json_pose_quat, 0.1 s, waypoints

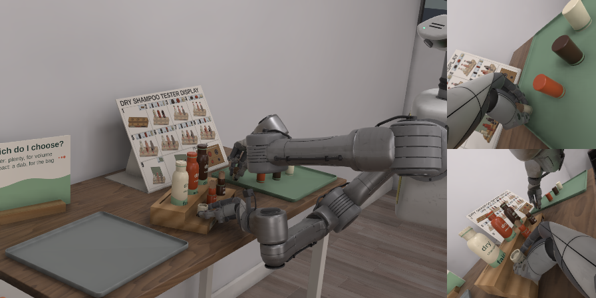R 611 116 881, 95 16 -28, 17 -99 0, 10, tips 16 32 134, 17 70 135, 7 47 77, -11 44 69. L 682 -255 868, 33 18 -93, -65 75 -9, 13, tips 16 -35 134, 26 -65 135, 7 -64 135, -11 -43 69. Base. Camera -22 1462 1497, 39 -88 -28, -90 -42 7
{"right": {"position": [0.611, 0.116, 0.881], "rotation": [0.050, -0.796, -0.066, -0.599], "gripper": 0.010, "thumb": [0.016, 0.032, 0.134], "index": [0.017, 0.070, 0.135], "middle": [0.007, 0.047, 0.077], "ring": [-0.011, 0.044, 0.069]}, "left": {"position": [0.682, -0.255, 0.868], "rotation": [0.189, -0.351, 0.917, 0.026], "gripper": 0.013, "thumb": [0.016, -0.035, 0.134], "index": [0.026, -0.065, 0.135], "middle": [0.007, -0.064, 0.135], "ring": [-0.011, -0.043, 0.069]}, "base": [0.000, 0.000, 0.000]}

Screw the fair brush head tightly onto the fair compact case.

{"right": {"position": [0.611, 0.117, 0.881], "rotation": [0.050, -0.796, -0.069, -0.599], "gripper": 0.000, "thumb": [0.016, 0.047, 0.129], "index": [0.018, 0.056, 0.131], "middle": [0.007, 0.047, 0.073], "ring": [-0.011, 0.044, 0.066]}, "left": {"position": [0.680, -0.254, 0.887], "rotation": [0.189, -0.345, 0.919, 0.028], "gripper": 0.000, "thumb": [0.017, -0.047, 0.131], "index": [0.025, -0.058, 0.133], "middle": [0.007, -0.060, 0.133], "ring": [-0.011, -0.043, 0.065]}, "base": [0.000, -0.001, 0.000]}
